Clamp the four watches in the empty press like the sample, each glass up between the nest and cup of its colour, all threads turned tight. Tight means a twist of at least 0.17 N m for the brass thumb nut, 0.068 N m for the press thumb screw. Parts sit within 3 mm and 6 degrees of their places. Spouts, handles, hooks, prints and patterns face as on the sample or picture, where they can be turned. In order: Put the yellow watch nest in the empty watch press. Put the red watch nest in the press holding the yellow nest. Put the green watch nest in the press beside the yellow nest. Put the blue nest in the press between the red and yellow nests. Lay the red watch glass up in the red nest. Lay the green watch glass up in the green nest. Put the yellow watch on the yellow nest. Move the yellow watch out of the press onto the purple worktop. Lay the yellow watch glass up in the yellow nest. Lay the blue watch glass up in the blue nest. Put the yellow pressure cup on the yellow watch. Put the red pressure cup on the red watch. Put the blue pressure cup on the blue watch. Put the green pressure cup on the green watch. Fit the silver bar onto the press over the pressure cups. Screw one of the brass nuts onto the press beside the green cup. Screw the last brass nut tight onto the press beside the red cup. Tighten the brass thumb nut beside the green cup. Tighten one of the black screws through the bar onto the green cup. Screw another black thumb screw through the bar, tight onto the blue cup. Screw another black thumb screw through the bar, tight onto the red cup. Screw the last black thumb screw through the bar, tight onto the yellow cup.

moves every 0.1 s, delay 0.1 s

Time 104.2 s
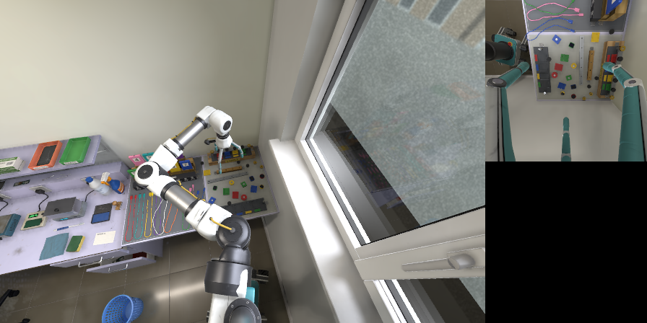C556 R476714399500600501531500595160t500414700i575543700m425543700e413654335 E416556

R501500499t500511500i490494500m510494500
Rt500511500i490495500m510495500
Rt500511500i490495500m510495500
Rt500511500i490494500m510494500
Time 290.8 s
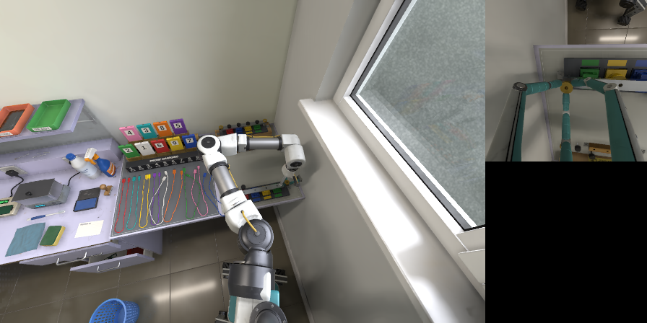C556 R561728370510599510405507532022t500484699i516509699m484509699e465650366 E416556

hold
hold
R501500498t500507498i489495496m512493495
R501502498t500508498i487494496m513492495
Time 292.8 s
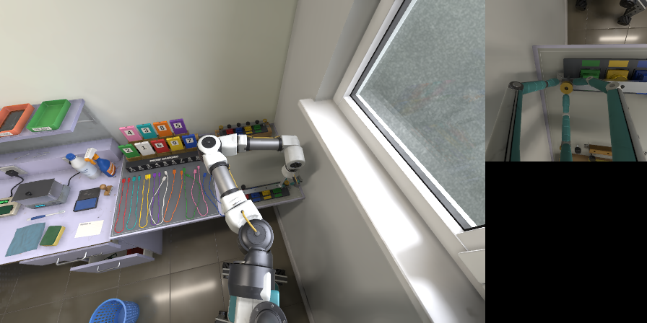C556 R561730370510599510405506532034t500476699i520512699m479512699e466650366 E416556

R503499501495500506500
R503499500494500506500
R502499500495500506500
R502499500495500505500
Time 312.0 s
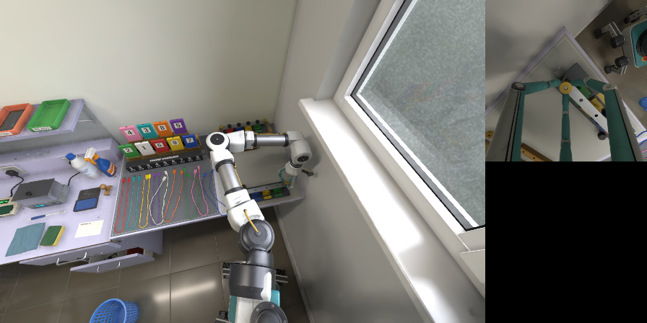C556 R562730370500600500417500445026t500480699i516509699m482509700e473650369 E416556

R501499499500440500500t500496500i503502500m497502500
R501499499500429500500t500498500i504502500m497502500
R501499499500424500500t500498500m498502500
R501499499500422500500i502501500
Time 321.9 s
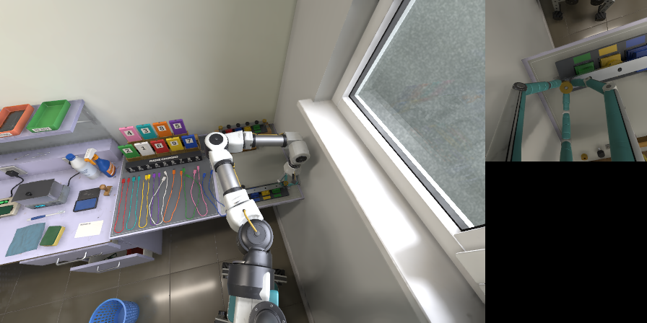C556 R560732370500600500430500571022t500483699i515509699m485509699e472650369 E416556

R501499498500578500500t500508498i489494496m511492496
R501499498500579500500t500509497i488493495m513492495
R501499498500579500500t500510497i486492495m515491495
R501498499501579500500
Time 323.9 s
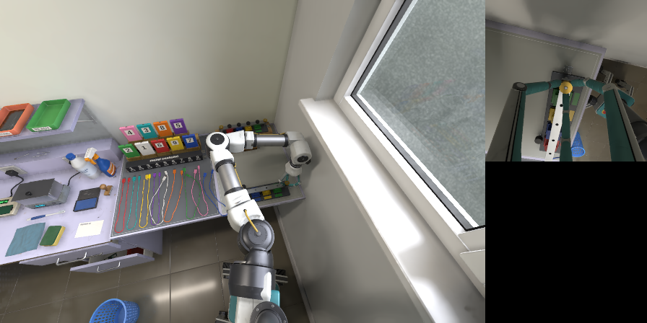C556 R562731370500600500469500405022t500483699i515509699m485508700e473650369 E416556

R501499499500567500500
R501498499500554500500
R501498498500535500500m513490495
R501498498500519500500
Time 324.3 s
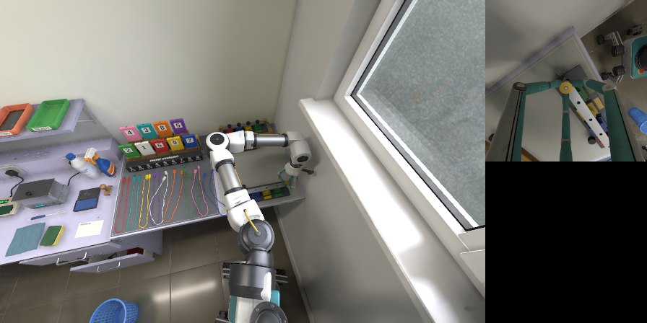C556 R562731370500600500415500447022t500483699i515509699m485508700e473650369 E416556

hold
hold
R501499499
hold
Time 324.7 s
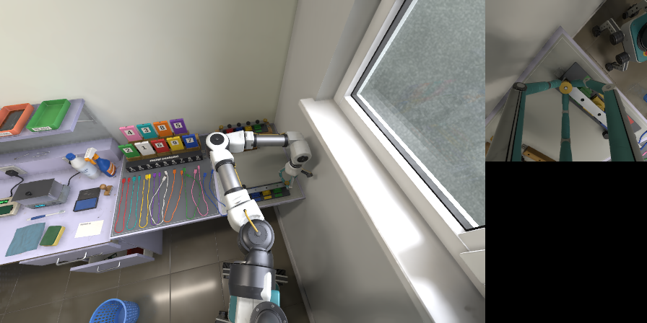C556 R562731370500600500410500457022t500483699i514509699m484508700e473650369 E416556

Rt500508497i491494496m511493496
Rt500503499i497498499m504498499
Rt500499500i501500500m499500500
Rt500499500i501501500m499501500
Rt500498500i501501500m498501500
Rt500498500i502501500m498501500
Rt500495500i504502500m496502500
Ri504502500m497502500
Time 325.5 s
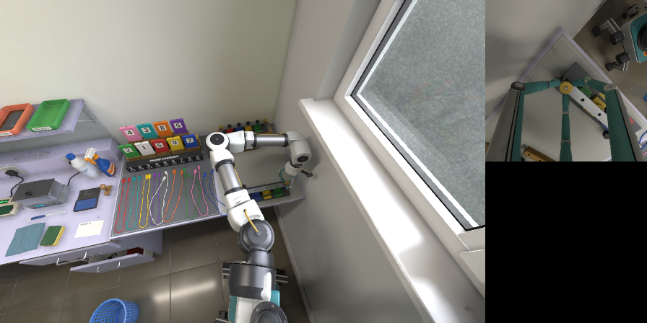C556 R562731370500600500410500457030t500479699i518511699m480510700e473650369 E416556

Ri503501500
Ri502500500m500501499
R501499499500497500500
R501499499500484500500m500501500
R501499499500467500500
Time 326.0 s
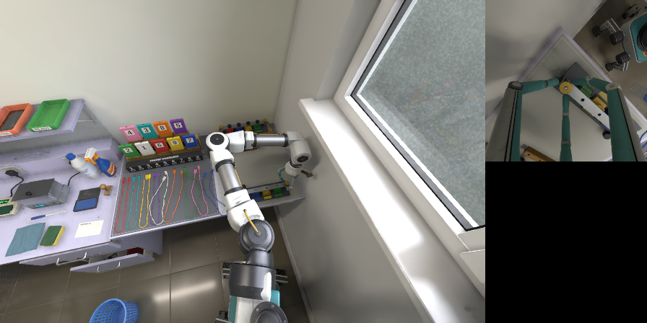C556 R562731370500600500411500455036t500476699i521512699m479512699e473650369 E416556

R500499498500447500500
R501498498500433500500
R501498498500424500500
R501499499500419500500e501502500
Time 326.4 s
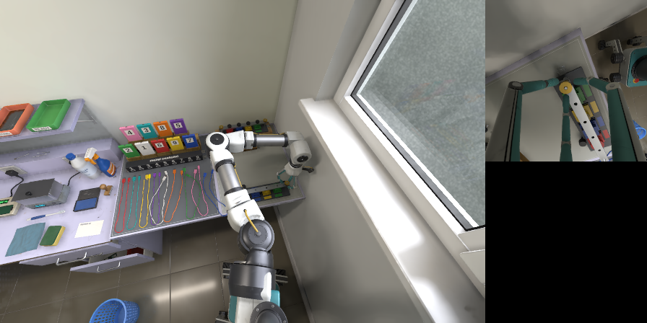C556 R562731370500600500447500415036t500476699i521512699m478512700e473649369 E416556

R501499499500417500500
R501499499500417500500
R501499499500417500500
R501499499500417500500
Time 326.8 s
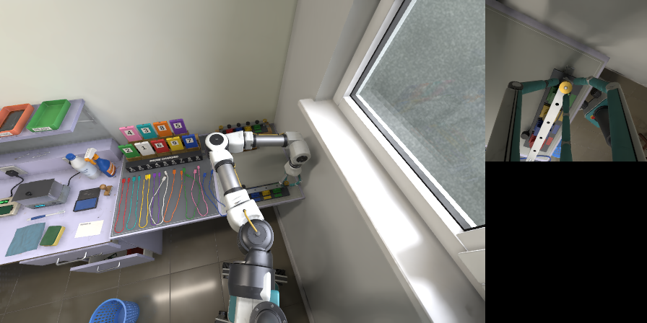C556 R561731370500600500532500405036t500476699i521512699m478512700e472650369 E416556

R501499499500417500500
R501499499500418501500
R500499499500426501500
R501499499500437501500t500502501i498499500m503498500
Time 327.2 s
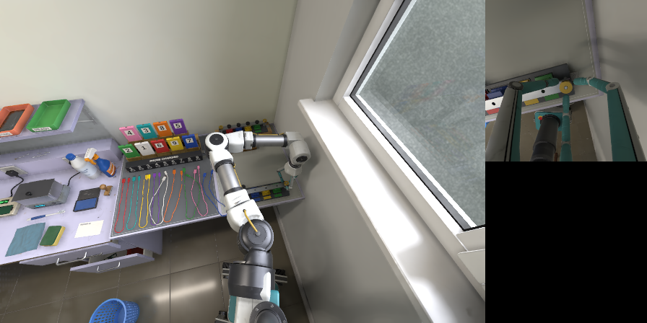C556 R561731370500600500594500465036t500476699i521512699m478512700e473650369 E416556

R501499499500457500500t500504501i496497500m505497500
Rt500504500
Rt500506500i496498500m505497500
Rt500506500i496498500m505497500
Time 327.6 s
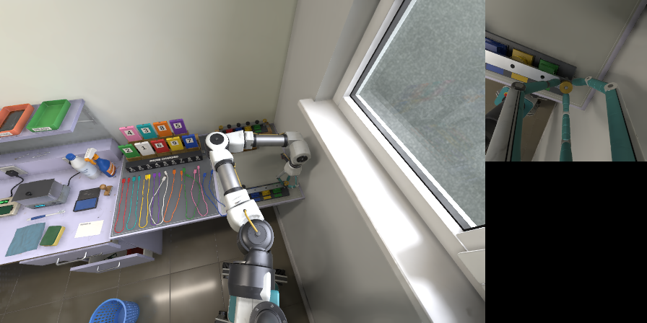C556 R561731370500600500599500510027t500480700i517510699m483510700e472649369 E416556

Rt500501500i496498500m505497500
Rt500504499i496498499m505498499
Rt500511496i488493496m513493495
Rt500518494i480489492m521488491
Rt500520493i477487490m523487489
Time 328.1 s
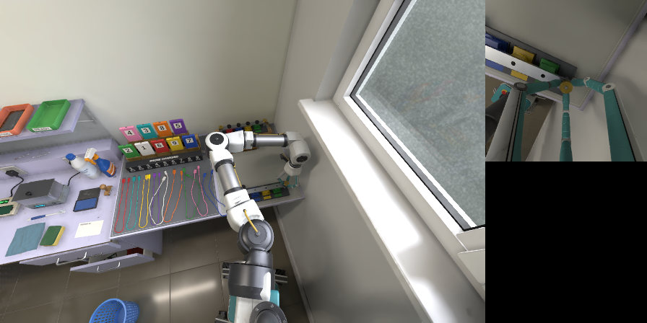C556 R561731370500600500599500512022t500483699i515509700m486508700e473649369 E416556

Rt500513495i484491493m516491493
Rt500513496
R501498499t500514495i482489493m518491493
Rt500513496i485491494m516492494
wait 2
R501498499501509500500
R501498499501521500500
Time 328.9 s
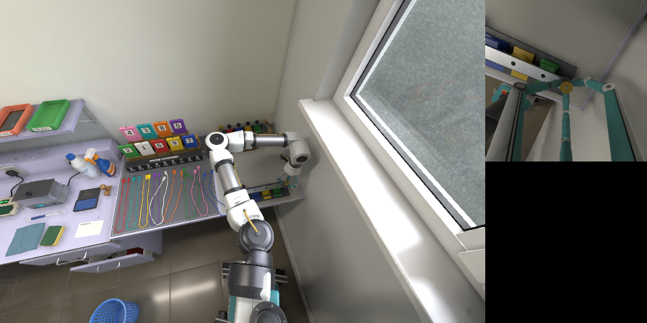C556 R561731370500600500600500510021t500483699i515509699m486508699e472649369 E416556

R501498499500537500500
R501498499500551500500t500514496i482489493m519490493
R501498499500560500500t500516495i480488492m521489492
R501498499500562500500t500514496i482489493m519491493
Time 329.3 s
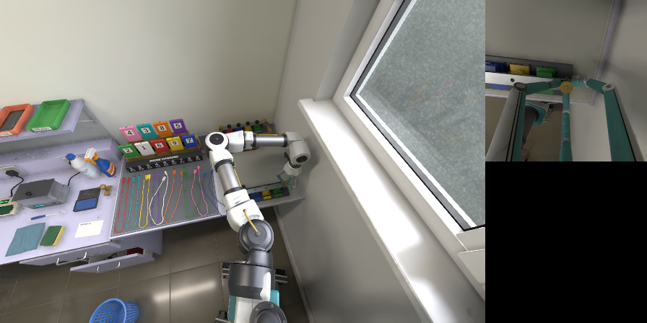C556 R561731370500600500593500464021t500483699i515508699m486508699e472649369 E416556

R501498499500555500500i483491493m517491493e500505500
R501498499500545500500t500515495i480490492m519489492
R502498499500529500500t500517494i478488491m521488491
Rt500518493i477488490m522487490
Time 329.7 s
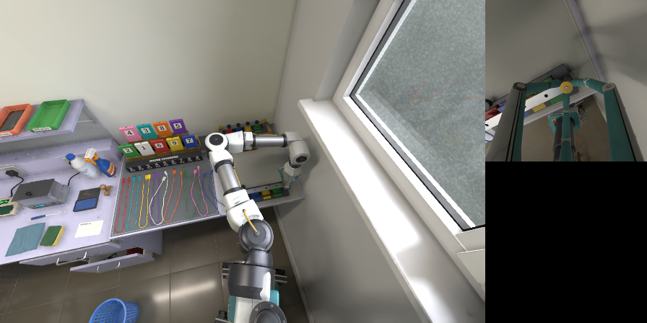C556 R560732370500600500563500422021t500483699i515508699m486508699e472651369 E416556

Rt500518494
R502498498501502500500m523488490
hold
hold
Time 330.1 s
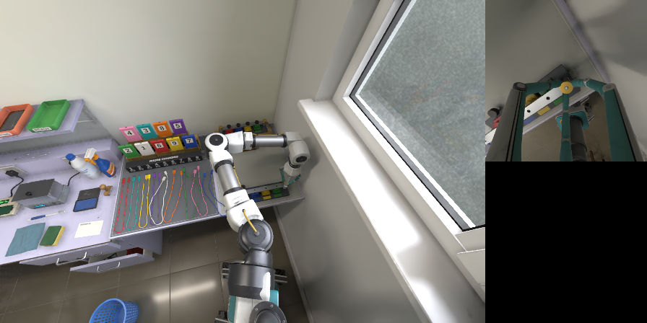C556 R561732370500600500558500419021t500483699i515509699m486507699e472651369 E416556

R501498498500524500500
R501498499500544500500
R501498499500544500500
R502498498500529500500
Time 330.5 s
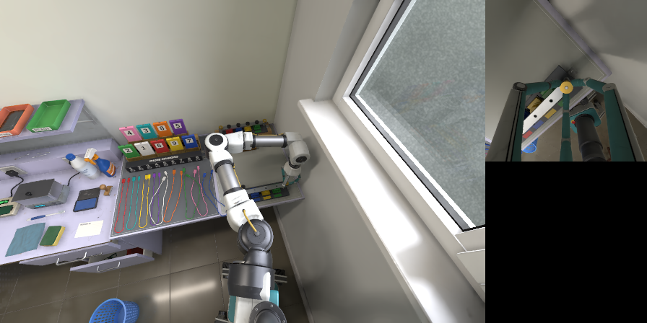C556 R560732370500600500530500405021t500483699i515509699m486508699e472651369 E416556

hold
hold
hold
Ri478486490m524489490
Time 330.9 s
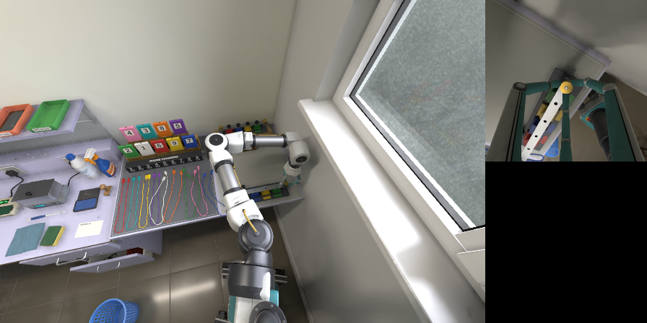C556 R561732370500600500519500402021t500483699i515509699m486507699e472651369 E416556

R502498498500504500500
R502497498500524500500
R502497498500544500500
R502497498500542500500
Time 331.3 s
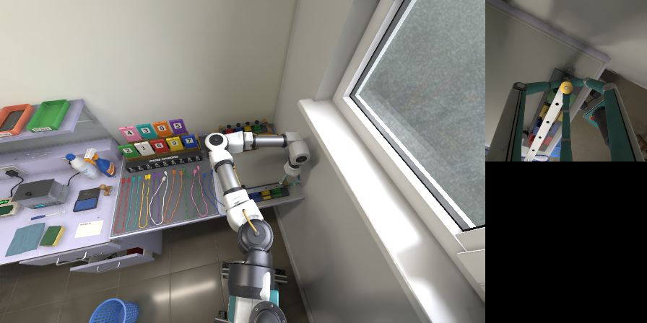C556 R560732370500600500500500400021t500483699i516507699m487509699e472651369 E416556

R502497498500528500500i477489490m522487490
Ri475491491m521484490
Ri474493490m519482490
hold
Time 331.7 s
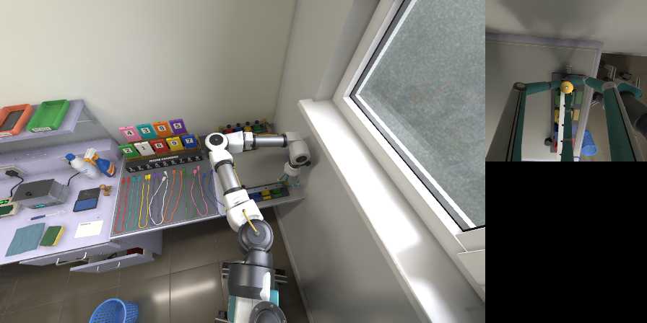C556 R560732370500600500476500403021t500484699i517505699m489512699e472651369 E416556

Ri473495490m518480490
Rt500513496i480495493m514486493
Rt500504499i493499498m505495498
Rt500499500i501500500m500501500
Rt500499500i501501500m499501500
Rt500498500i501501500m499501500
Rt500498500i502502500m499500500
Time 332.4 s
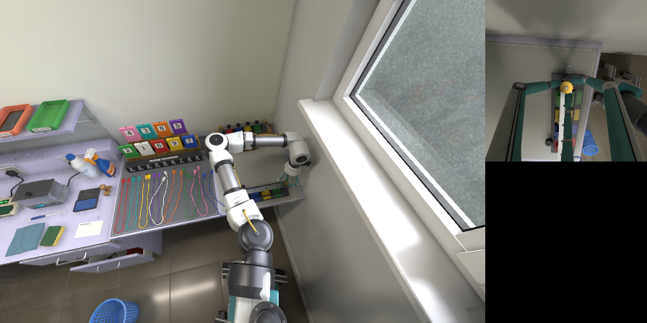C556 R561731370500600500476500403025t500481699i518506699m486513700e472651369 E416556

Rt500495500i504503500m494502500
Ri502504500m494501500
Ri501504500m495500500
Rm497498499
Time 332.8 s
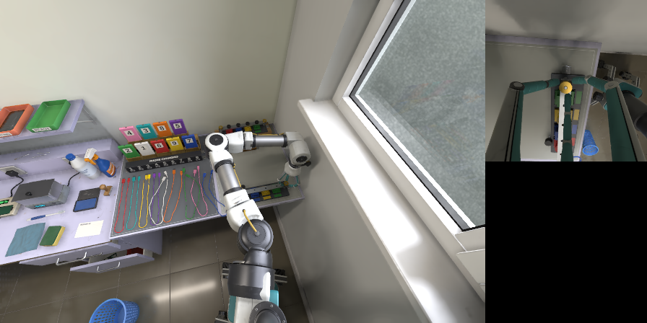C556 R561731370500600500476500403035t500476699i521509699m481514700e472651369 E416556

Ri500502500
Rm499499500
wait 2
R501494499t500499500i501501500
R500489501500499500500
